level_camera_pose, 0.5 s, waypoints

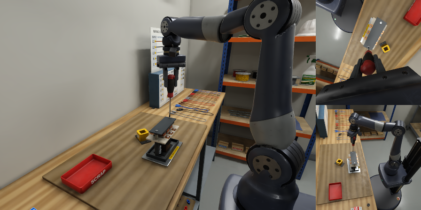R 53 171 701, 0 100 1, -96 0 -28, 33. Base. Camera 489, 0 36 93, 100 1 0
R513543425500600501404500472033 B500500500

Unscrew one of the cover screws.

R514543426500600501488501401000
